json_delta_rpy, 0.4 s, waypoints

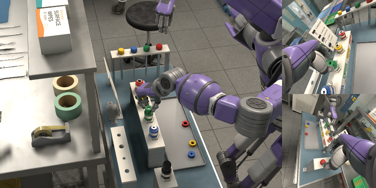R 375 -288 274, 0 -1 -100, 56 83 0, 40, tips 15 19 124, 24 74 125, 6 74 126, -9 41 66. L 520 65 178, 0 0 -100, -65 76 0, 20, tips 15 -29 124, 24 -62 125, 6 -65 125, -10 -43 56. Base. Camera 773 1155 1268, -15 -72 -68, -98 19 1

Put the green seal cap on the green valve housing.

{"right": {"position": {"x": -0.2, "y": -0.1, "z": -0.2}, "thumb": {"thumb_x": 0.2, "thumb_y": 0.1, "thumb_z": 0.0}, "ring": {"ring_x": 0.0, "ring_y": 0.0, "ring_z": 0.1}}, "left": {"position": {"x": -0.7, "y": -0.1, "z": -7.6}, "grip": 0.06, "thumb": {"thumb_x": 1.3, "thumb_y": -8.8, "thumb_z": -2.0}, "index": {"index_x": -1.0, "index_y": 5.6, "index_z": -1.7}, "middle": {"middle_x": -0.1, "middle_y": 2.2, "middle_z": -0.8}, "ring": {"ring_x": 0.0, "ring_y": 0.0, "ring_z": -0.1}}}
